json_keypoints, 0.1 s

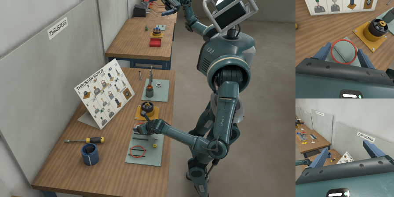R 405 -164 655, 73 68 -7, 65 -64 41, 110. L 449 165 70, 51 -59 -63, -75 -66 0, 83. Base. Camera 290 1103 990, 10 -79 -60, -99 -13 0
{"right": {"points": [318.1, -246.1, 663.2, 363.2, -122.2, 628.2, 447.2, -205.9, 681.5]}, "left": {"points": [388.1, 235.7, 145.7, 410.6, 131.6, 70.3, 488.0, 199.0, 70.2]}, "base": [0.0, 0.0, 0.000]}

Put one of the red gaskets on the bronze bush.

{"right": {"points": [318.4, -246.4, 662.9, 363.5, -122.4, 627.9, 447.5, -206.1, 681.2]}, "left": {"points": [395.6, 197.2, 174.3, 407.5, 91.7, 98.9, 490.6, 149.0, 99.5]}, "base": [0.1, -0.1, 0.000]}
